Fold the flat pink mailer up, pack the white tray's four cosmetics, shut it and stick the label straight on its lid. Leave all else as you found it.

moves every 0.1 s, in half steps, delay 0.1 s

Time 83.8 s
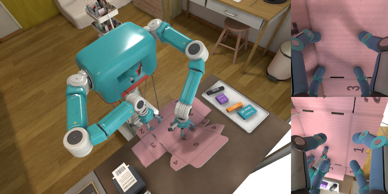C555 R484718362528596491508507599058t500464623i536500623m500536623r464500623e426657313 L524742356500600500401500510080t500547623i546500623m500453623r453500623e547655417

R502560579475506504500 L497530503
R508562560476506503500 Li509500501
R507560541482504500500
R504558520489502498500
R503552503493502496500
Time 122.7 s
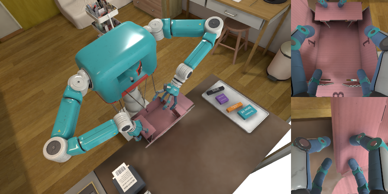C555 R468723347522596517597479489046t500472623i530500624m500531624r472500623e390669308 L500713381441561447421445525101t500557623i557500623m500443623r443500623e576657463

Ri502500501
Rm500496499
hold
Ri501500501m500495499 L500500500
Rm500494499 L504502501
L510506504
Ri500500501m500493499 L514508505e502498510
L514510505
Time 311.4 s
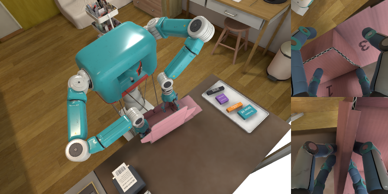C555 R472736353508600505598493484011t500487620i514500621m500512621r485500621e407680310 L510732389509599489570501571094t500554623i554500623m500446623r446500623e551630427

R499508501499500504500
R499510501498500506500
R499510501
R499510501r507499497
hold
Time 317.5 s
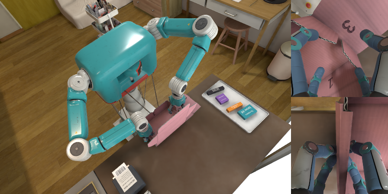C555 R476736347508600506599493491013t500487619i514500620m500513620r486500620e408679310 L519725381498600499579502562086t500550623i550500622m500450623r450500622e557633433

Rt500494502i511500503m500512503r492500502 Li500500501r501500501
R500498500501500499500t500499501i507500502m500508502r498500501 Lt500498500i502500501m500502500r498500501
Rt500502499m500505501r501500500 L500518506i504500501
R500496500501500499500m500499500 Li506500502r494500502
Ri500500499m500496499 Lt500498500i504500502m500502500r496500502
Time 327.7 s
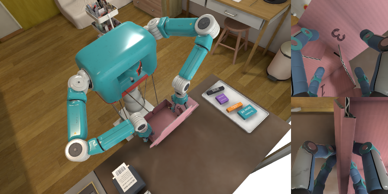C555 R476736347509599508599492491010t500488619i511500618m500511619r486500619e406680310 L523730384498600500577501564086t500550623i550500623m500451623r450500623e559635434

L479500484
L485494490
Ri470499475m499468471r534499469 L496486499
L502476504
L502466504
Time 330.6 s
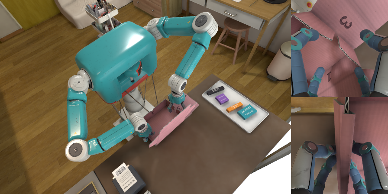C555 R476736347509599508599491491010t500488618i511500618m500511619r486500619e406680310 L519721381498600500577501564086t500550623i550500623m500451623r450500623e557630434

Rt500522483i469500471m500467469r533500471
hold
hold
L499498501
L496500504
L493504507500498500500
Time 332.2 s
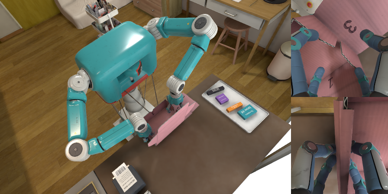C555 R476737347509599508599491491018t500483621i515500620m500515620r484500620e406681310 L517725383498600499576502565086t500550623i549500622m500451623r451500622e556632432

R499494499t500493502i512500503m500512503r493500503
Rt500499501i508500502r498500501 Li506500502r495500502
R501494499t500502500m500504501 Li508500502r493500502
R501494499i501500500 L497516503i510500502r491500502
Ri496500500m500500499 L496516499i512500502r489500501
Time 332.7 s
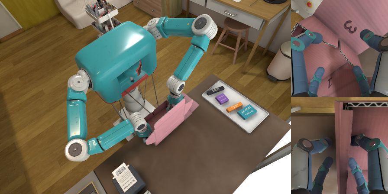C555 R476736347509599508599491492040t500475624i530500624m500529624r475500624e406680310 L517726383498600499576502565086t500550623i543500623m500451623r456500623e556632432

R499496499500498500500i495500499m500498499 L493518496i513500501r488500501
Ri494500499m500497499 L491518498i514500501r487500501
Ri494500498m500496499 L491520498i515500500r486500500
Ri494500498m500496499 L493520496i516500500r486500500
Ri494500498m500496499 L494520498i516500500
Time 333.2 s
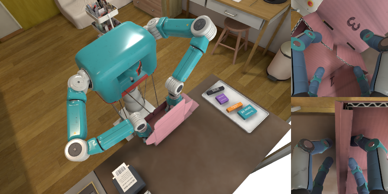C555 R476736347509599508599491493038t500476624i527500624m500528624r475500624e406680310 L515726381498600499576502565086t500550623i546500623m500451623r453500623e554633430

Ri494500498m500496499 L494522500i515500500r488500500
Rm500496500 L497522503r490500500
Ri494500499m500496500 L499522504
Ri495500499 L500522506r498500501
L502522507r501500501
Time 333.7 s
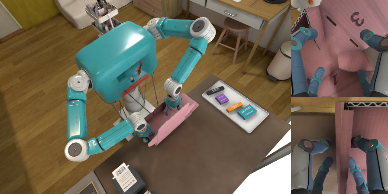C555 R476736347509599508599491493035t500476624i524500623m500525623r475500624e406680310 L513726379498600499576502565086t500550623i553500623m500451623r441500622e554633429

Lr504500502
Rm500498499 Li505500500r506500502
Li503500501r508500502
Li499500501r510500502
Li496500502r512500502
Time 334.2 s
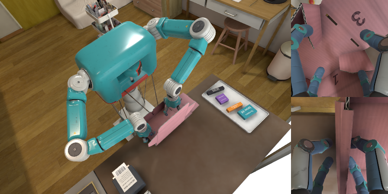C555 R476736347509599508599491493034t500476624i523500623m500523623r475500624e406680310 L513726379498600499576502565086t500550623i560500622m500451623r440500623e553633428

Li494500502r513500501
Ri497500498 Li492500502r512500501
Ri498500498m500499499 Li490500502r509500500
R500496500 Li489500503r507500501
Li491500502
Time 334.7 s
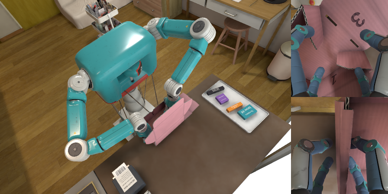C555 R476736347509599508599491493034t500476624i523500622m500523623r475500624e406680310 L513726379498600500575502566086t500550623i553500622m500451623r451500622e554634429

Ri499500500 Li495500502
hold
Rm500500501 Lr504500502
Ri499500500 Lr503500502
hold
Lr502500501
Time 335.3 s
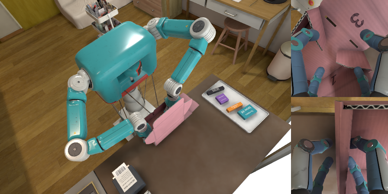C555 R476736347509599508599491493034t500476624i523500623m500524623r475500624e406680310 L513726379498600499576502565086t500550623i549500623m500451623r452500623e554633429

Ri499500500m500500499
hold
Ri499500500 Li498500501r501500501
Rt500504499i500500501r504500499
Rt500506499m500501500r506500499
R500500500501500499500t500506500r506500500 Lr500500501
R500502500t500505500i500500499r505500500 Li499500501
R500504497501500499500t500504500r505500500
R500504497503500497500t500505500r505500500 Lr500500501
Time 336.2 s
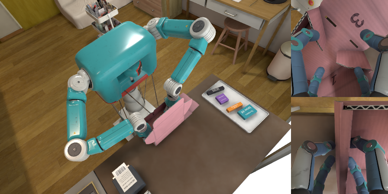C555 R476736347510599508599490493028t500483623i524500623m500525623r481500623e405680310 L513726379498600499576502565086t500550623i549500623m500451623r451500623e554633429

R499504499503500497500t500505500r505500500 Lr499500501
R500504500503500497500t500499500i501500500r505500500 Li500500501
R500504500t500498500r506500500
R501506501500500503500t500505498i495500499m500495499r506500497
R501506501498500506500t500519490i475500488m500475488r524500484
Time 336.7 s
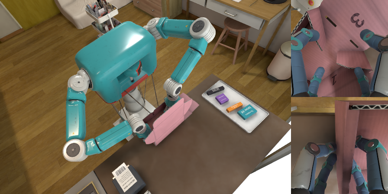C555 R475737347512599510599488493027t500484623i525500623m500525623r487500624e404681310 L513726379498600499576502565086t500550623i549500623m500451623r451500623e553633428

R503506503492500509500t500530479i461500473m500461473r536500466
R504506504491500510500t500529475i461500467m500461467r538500459 Li500500502r499500502
R506504505491500510500t500526477i466500471m500466471
R504506504489500512500t500525478i466500472m500466472r537500461 Li501500502r499500502
R504508504491498513500 Lr499500501
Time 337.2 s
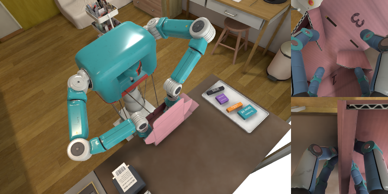C555 R475738347504600502600496492010t500493620i516500619m500516620r491500621e411680311 L513726379498600499576502565086t500550623i549500623m500451623r450500623e553633428

R504510504492498512500m499466472 Lr499500501
R504512504494500510500i465500471m500466471r536500462
R504512504495500509500
Li502500501
hold
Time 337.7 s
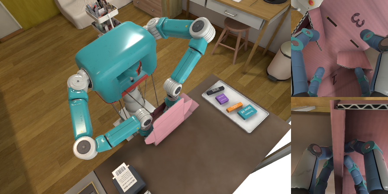C555 R475738347496600496600504493011t500492621i516500619m500516619r491500621e415680312 L513726379498600499576502565086t500550623i549500623m500451623r450500623e553633428

Lr499500500
hold
Ri467500473m500467473r536500464 Li503500501
Rt500521484i472500481m500473481r531500473
Rt500516489i479500488m500480488r525500481
R503514503t500512492i484500492m500485492r520500486 Lr499500501
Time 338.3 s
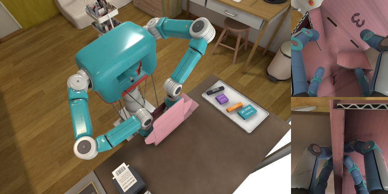C555 R476738347496600496600504493011t500491621i516500619m500516619r491500621e416680312 L513726379498600499576502565086t500550623i549500623m500451623r450500623e554634428

Rt500510494i488500494m500488494r516500489
R501514501t500509495i490500496m500490496r514500491 Li503500501
Rt500509495i491500496m500492497r513500492
R499512501t500508495
Rt500508496i492500497m500493497r512500493
Li504500501
Lr499500502
Ri493500497
Rt500507496i493500498m500494498r511500494
Ri494500498
Rr510500494
Rt500506497 Lr498500501
R499512501497500500500
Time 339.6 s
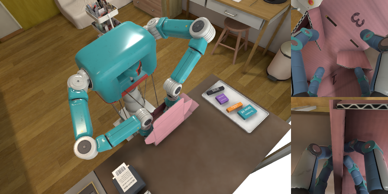C555 R475738347496600496600504493012t500491621i516500620m500516619r491500621e416680312 L513726379498600499576502565086t500550623i550500623m500451623r450500623e553633428

R499510501496500496500
R499508501494500492500
R499508501491500489500
R497506503488500487500
R497504503486500482500
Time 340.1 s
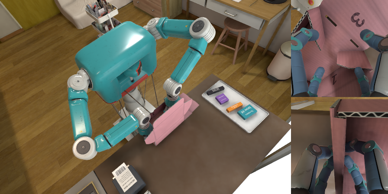C555 R475738347503599490600496493012t500491621i517500620m500517620r491500621e414680311 L513726379498600499576502565086t500550623i550500623m500451623r450500623e553633428

R497504503485498481500
R499504504483498483500
R499504504481498483500e497506500 Li504500502
R500504503481498483500t500505498m500492496r509501495
R500504503482500481500 Lr497500500
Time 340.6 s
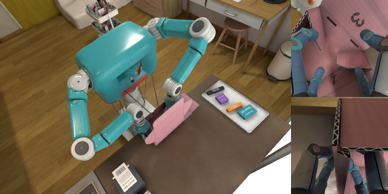C555 R475738347518596477598480495012t500492621i517500620m500517620r491500621e412681311 L513726379498600499576502565086t500550623i550500623m500451623r450500623e553633428

R500504503483500483500
R500504503488498487500t500504498i494501498r509501495 Li504500501
R501506501491498492500i495501499m501493497r508501496
R501510501t500503499i496501499m501494497r507501496
R501512501497500497500i496501499m501494497r507501496
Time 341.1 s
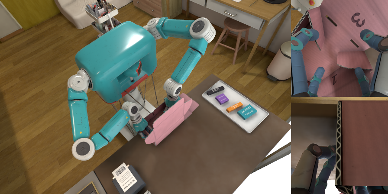C555 R475738347530589465595467499012t500492621i517500619m500517620r491500621e411683312 L513726379498600500576502565086t500550623i550500623m500451623r450500623e554634428

Ri496501499m501494496r507501496
R501514501i496501500m501494497r507501497 Lr498500501
Rt500502499i497502500m501494497r507502497
Rt500503499m500497499
Li504500500
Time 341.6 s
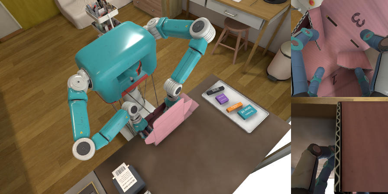C555 R475738347531588465594467499012t500491621i516500620m500517620r490500621e411684312 L513726379498600500576502565086t500550623i550500623m500451623r450500623e554634428

Ri498500500m500498499
Rt500502499r506500497
Ri499500500m500498499r505500497
R501514501 Li504500501
R501516501i498500499m500497498r506500496
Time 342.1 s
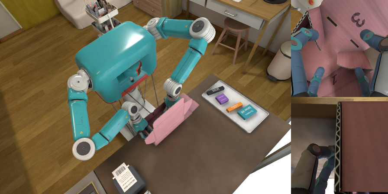C555 R475738347531588465594467499013t500491621i517500620m500518621r490500622e411684312 L513726379498600499576502565086t500550623i550500623m500451623r450500623e553633428

R501516501497498497500t500504498i495500498m500495497r508500495
R500518500t500506498i493500498m500492497r511500494
R500520500497498497500t500508496i490500496m500489495r514500492
Ri489500495m500488494r515500491
R500522500i490500496m500490495r513500492 Lr498500502
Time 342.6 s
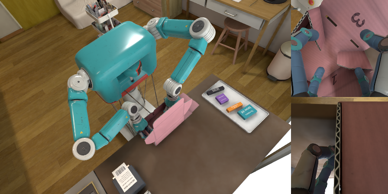C555 R475738347531588464594467499011t500492620i517500619m500517620r491500621e411684312 L513726379498600499576502565086t500550623i550500623m500451623r450500623e553633428

R500522500496498496500t500507497i491500497m500491496r512500493 Li505500502
Rt500506497i492500497m500492496r511500493
R500522500497498497500r511500494
Rt500505497i493500498m500493497r510500494
Ri494500498m500494497r510500495 Li505500501
Ri493500498m500493497
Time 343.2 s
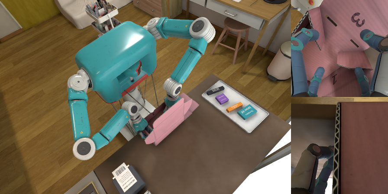C555 R475738347531588464594466499012t500492620i517500619m500517620r491500621e411684312 L513726379498600499576502565086t500550623i550500624m500451623r450500624e553633428

Rt500507497i491500497m500491496r512500493 Lr499500500
R500524500496498496500t500508496i490500496m500490495r513500492
R500526500494498495500
R499528501494498495500
R499530501494496495500 L503522505501500499500
R499532501493496493500t500507497i491500497m500491496r512500493 Li506500500
hold
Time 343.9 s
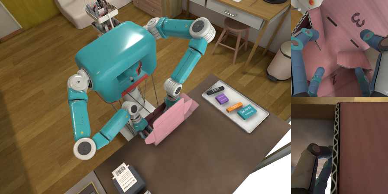C555 R475738347531587462594466499011t500492620i516500619m500516620r491500621e411685312 L513726379498600499576502565086t500550623i549500623m500451623r450500623e554634428

hold
R500530500
R500528500497496495500t500506497i493500497m500493496r511500493
R500524500i493500498m500493497r511500494
R500518500498496496500t500504498i495500499m500495498r508500496 Li506500501
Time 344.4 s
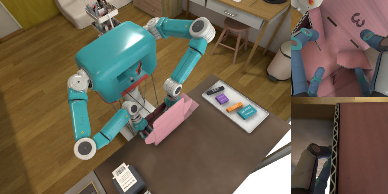C555 R475739347531587462594466498011t500492620i516500619m500517620r491500621e411685312 L513726379498600499576502565086t500550623i550500623m500451623r450500623e553633428

R500516500t500501500i498500500m500498500r503500499 Lr498500501
R500512500497496497500t500499500i501500500m500501500r499500500
R500510500499496499500t500498500i502500500m500502500r498500500
R501508501t500497500i503500500m500503500r497500500
hold
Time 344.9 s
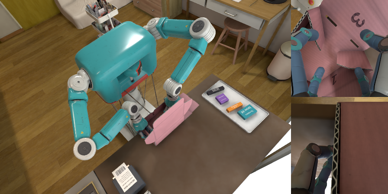C555 R475738347531588463594467499015t500490620i517500619m500518621r489500621e411685312 L513726379498600499576502565086t500550623i550500623m500451623r450500623e553633428

R501506501500498497500t500497501m500502500r498500500 Li506500502
Ri502500501
R500506500i502500500m500498499
Rm500496499
Rt500499500m500495500r499500500
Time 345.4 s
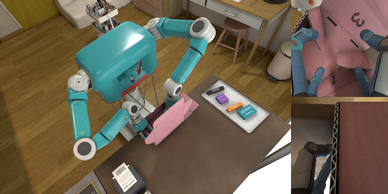C555 R475738347531588464594466499019t500487621i520500620m500519621r487500621e411685312 L513726379498600499576502565086t500550623i550500623m500451623r450500623e554633428

hold
R500502500m500495499 Li505500501r497500501
R501498499i498500500
R501494496i496500500m500495498
R502488494i494500500m500495498e501486496
